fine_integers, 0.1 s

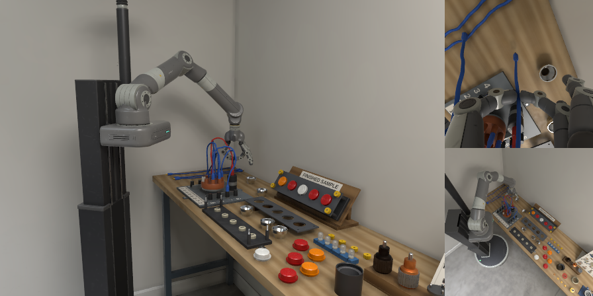R 374 565 129, -1 6 -100, 99 13 0, 2, tips 0 -15 158, 30 94 176, 0 11 160, -30 94 177. Base. Camera 750 -1318 558, -23 96 -18, 97 23 1
37380,56549,12938,-20355,-23272,-655,232,0,-1509,15783,3034,9421,17644,0,1052,16030,-3034,9446,17662,0,0,0

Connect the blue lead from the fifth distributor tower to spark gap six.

36850,56776,10711,-19943,-23620,-637,0,0,-582,15268,3034,9426,17675,0,-497,15206,-3034,9435,17670,-5,0,3
